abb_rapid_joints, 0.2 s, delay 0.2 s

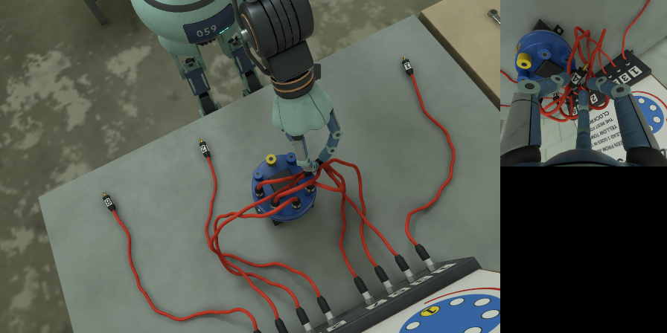R joints -1 22 103 3 20 -20, 592 12 213, 46 3 -89, 84 31 45, 24, tips 0 -32 147, 12 7 147, -12 7 147. Torso joints 287. Base. Camera 762 -129 784, -34 5 -94, 44 89 -11
MoveAbsJ [-0.7,22.3,103.0,3.2,20.0,-20.2], vmax, fine, tool0;
g_MoveTo 24.0;
Set_thumb [0.0,-31.9,146.5];
Set_index [12.0,7.2,146.9];
Set_middle [-12.0,7.2,147.1];
Set_torso [287.2];
Set_base [0.0,0.0,0.0];

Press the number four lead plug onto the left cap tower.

MoveAbsJ [0.2,22.6,103.2,8.1,19.5,-24.4], vmax, fine, tool0;
g_MoveTo 23.6;
Set_index [11.7,7.3,146.8];
Set_middle [-11.6,7.2,147.1];
Set_base [0.1,0.0,0.0];
